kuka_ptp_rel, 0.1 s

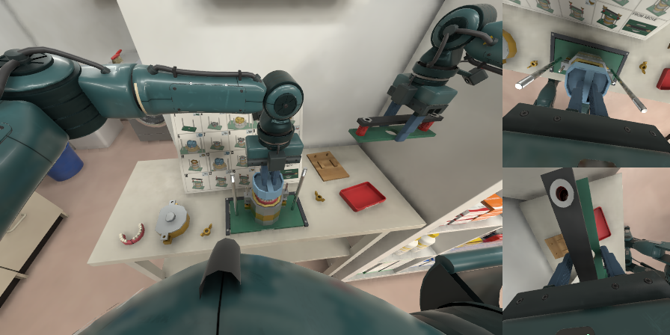R joints 120 69 -109 91 -80 99 -68, 448 -426 245, 0 -1 -100, -100 1 0, 52. L joints 101 0 -95 90 101 -85 88, 380 -88 173, 0 1 -100, -1 -100 -1, 13. Torso joints 421. Base. Head -7 46. Camera 111 -11 501, 69 -9 -72, -12 -99 0

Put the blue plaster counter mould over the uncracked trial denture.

R: GRIP(39.6)
L: PTP_REL {A1 -0.75, A2 -0.08, A3 -0.57, A4 0.07, A5 -0.75, A6 0.60, A7 0.14}
L: GRIP(6.5)
